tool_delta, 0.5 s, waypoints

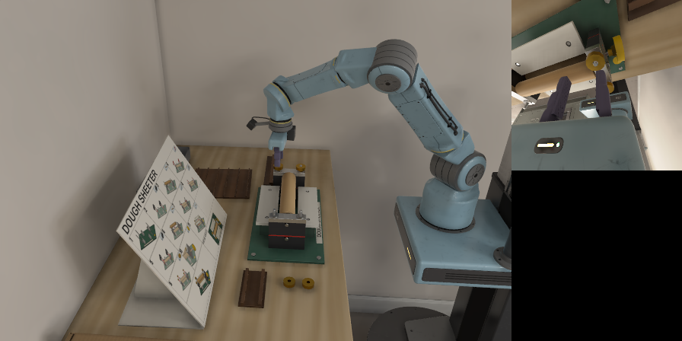R 67 625 1171, 0 100 0, 21 0 98, 40. Base. Camera 783, 0 50 87, 100 1 0

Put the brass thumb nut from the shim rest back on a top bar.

R482372495500500400503 B500500500
